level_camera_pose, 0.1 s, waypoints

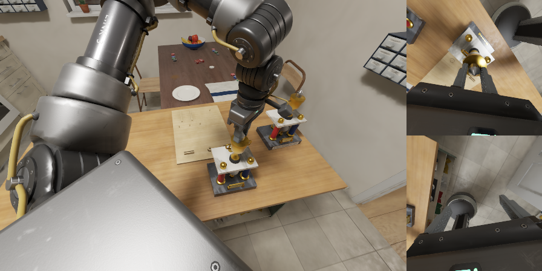R 578 373 53, 0 100 0, 76 0 -65, 110. L 117 361 328, 0 100 0, -68 0 -73, 29. Base. Head 41 48. Camera 638, 0 74 67, 100 0 0
R644593263500600500576500435110 L529590332500600500432500427029 B500500500 E500500

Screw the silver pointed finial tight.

L529590332500600500506500400029 E498500
